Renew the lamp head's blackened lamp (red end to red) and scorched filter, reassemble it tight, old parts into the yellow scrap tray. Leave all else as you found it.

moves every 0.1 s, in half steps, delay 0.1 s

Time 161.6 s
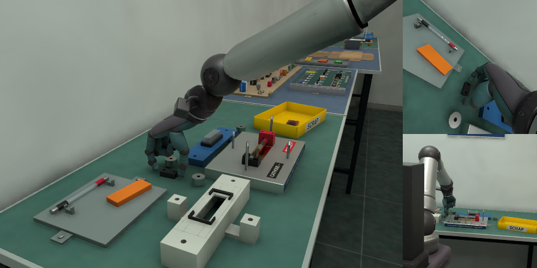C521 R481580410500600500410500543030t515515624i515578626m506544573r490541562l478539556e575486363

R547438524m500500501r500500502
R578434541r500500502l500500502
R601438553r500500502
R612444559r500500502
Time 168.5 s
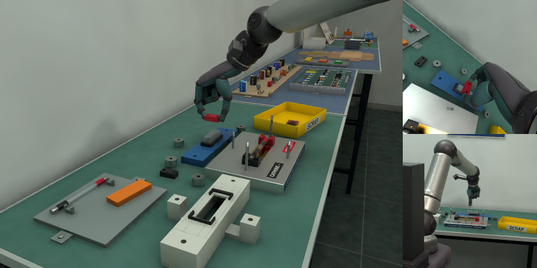C521 R500563442501600500410501543019t515522624i515568625m506545562r489544556l478542550e588482377

R387556502t501514497i502487497
R400570500t501516497i502485496
R429576501t501517496i502483495
R455572500t502519495i503481494
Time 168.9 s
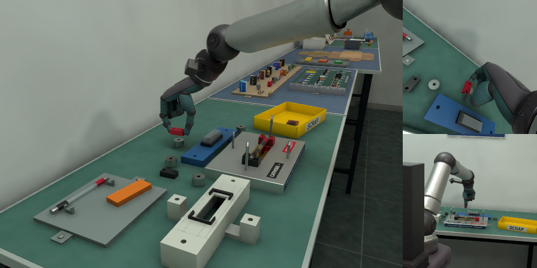C521 R482573442501600500410501543019t515523624i515568625m506545562r489544556l478542550e576493380

R482554501t501520495i503480494
R494536499t501514497i502486496
Rt501508498i501491498
hold
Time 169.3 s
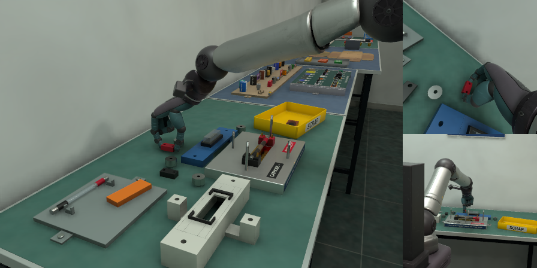C521 R478582442501600500410500543019t515523624i515568625m506545562r489544556l478542550e571500382

R502500502
Ri501492498
hold
hold
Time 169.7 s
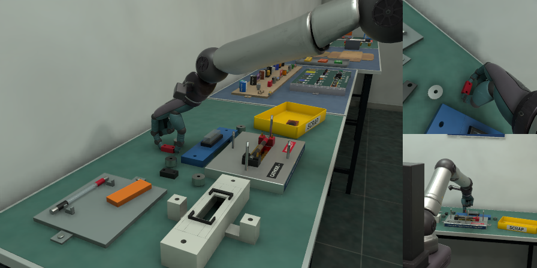C521 R478582442500600500410500543020t515522624i515568625m506545562r489544556l478542550e571501383

R504496499t500505499i500496499
R504492499t500501500i500500501
R502490500t500498500i500502500
R502492500t500495500i500504500
Rt500493500i500508499m500499503r500499502l500499502
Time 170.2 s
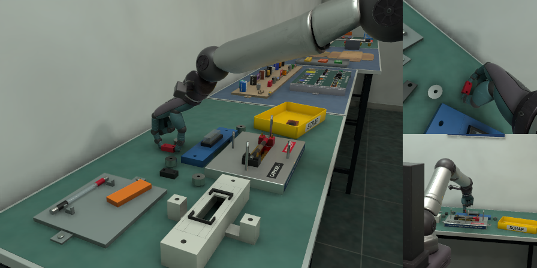C521 R478581442500600500410500543023t515520624i515570625m506545562r489544556l478542550e571500382

Ri500508500m500499506r500498505
Rt500498500i500505500r500499504l500498504
R502496500m500500506r500498506l501498506
R506478499t500501500m500500506r500500504l501499503
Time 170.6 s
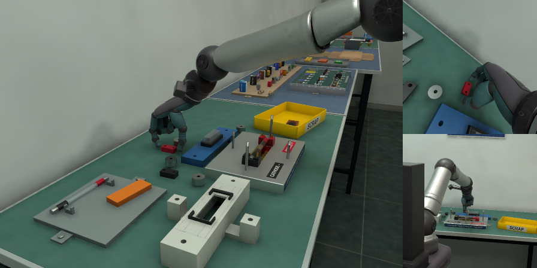C521 R478581442500600500410500543031t515515624i515578625m506544568r490542560l478541553e571500382

R514458498r500500502l501500502
R539436491m500499503r500500502l500500502
R568426482
R593426475m500500501
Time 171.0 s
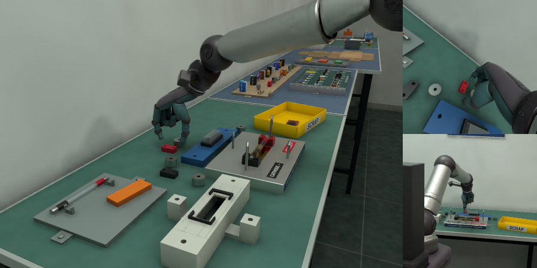C521 R484572441500600500410500543030t515516624i515578625m506543574r490541564l478540558e576493380

R606434471r500499501l501500501
R614444469l501500501e584418458
R616452467r500499501
R620464466
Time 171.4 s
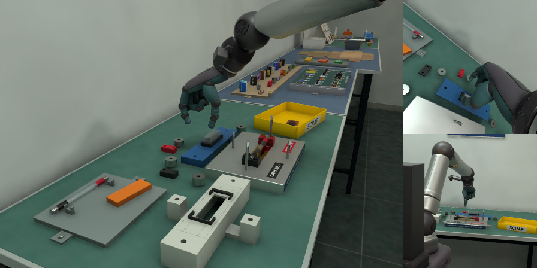C521 R503562435500600501410500543030t515516624i515578625m506544574r490540565l479540559e591477373

R622476468l500499501
R622498468
R616522469
R595552473
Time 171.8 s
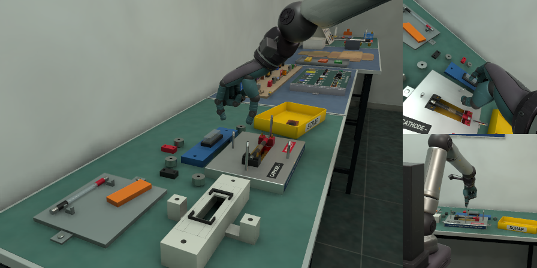C521 R521560430500600501410500543030t515516624i515578625m506544574r490540566l478539560e603470367

R570572481
R539570489
R520554496
R508528499
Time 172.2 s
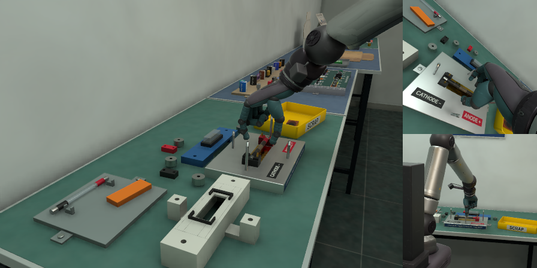C521 R532572427500600500410500543030t515516624i515578625m506544574r490540566l478539560e610468369

hold
R502500500
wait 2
R502504500t500505500i500495500
R502508500
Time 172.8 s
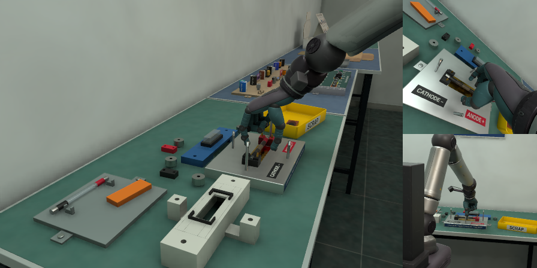C521 R533574427500600500410500543030t515516624i515578625m506544574r490540566l478539560e610468370

Ri500495500
Rt500504500i500495500
Ri500495500
Rt500503500i500495500
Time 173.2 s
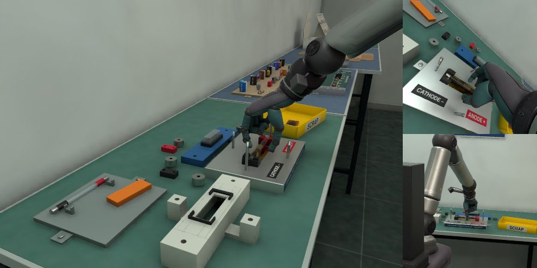C521 R533575427500600500410500543020t515522624i515571625m506544574r490540566l478539560e610469370

Rt500504500i500495500
Ri500495500
Rt500504500i500495500
Rt499504500i500495500
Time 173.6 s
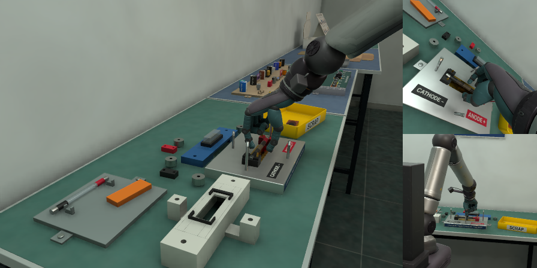C521 R533575427500600500410500543014t515525624i515565625m506544574r490540566l478539560e610469370

Rt500504500i501495500
Rt500504500i501495500
Rt500504500i500495500
Rt500504500i500495500
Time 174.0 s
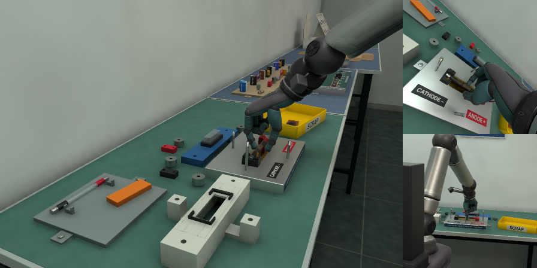C521 R533575427500600500410500543006t515530624i516559626m506544574r490540566l478539560e610469370

Rt500504500i500495500
Rt500504500i500499500
Rt500504500
Rt500504500
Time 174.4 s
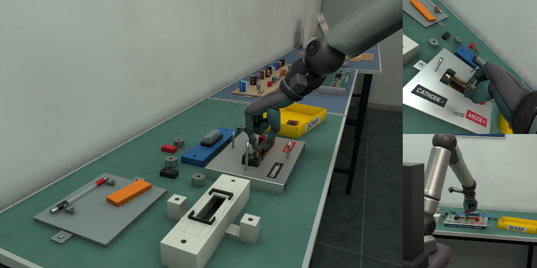C521 R533575427500600500410500543001t515535625i516558626m506544574r490540566l478539560e610469370

Rt500501500i501495499
Rt500505498i501490497m500500498r500501499l501501498
Rt501507497i502488496m500500497r500500497
Rm500500497l501501497
Rt501508498m500500497r500500497
Rm500500497r500500497l501500498
Rm500500497r500500497l500500498
